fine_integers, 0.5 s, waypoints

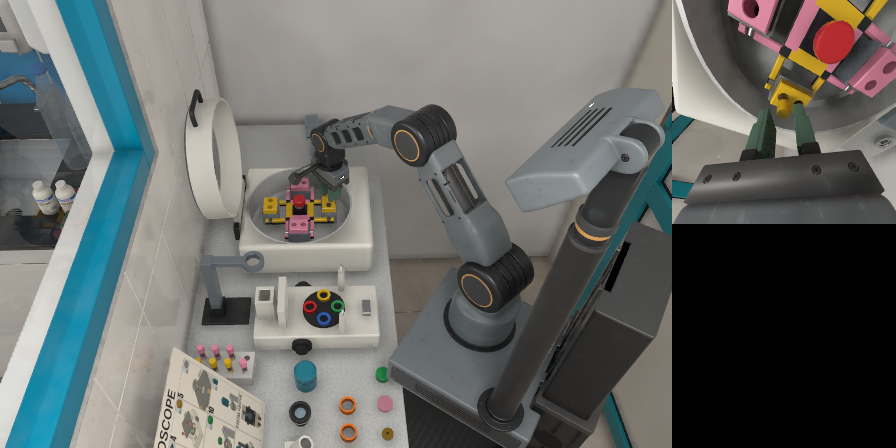R 556 -139 167, 0 0 -100, 96 -28 0, 25. Base. Camera -54 728 1228, 38 -55 -75, -83 -56 0
55639,-13949,16737,-25145,-18801,21,2488,0,0,0

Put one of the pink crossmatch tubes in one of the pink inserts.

53308,-9266,26718,-25617,-18205,-14,2988,-5,0,-3
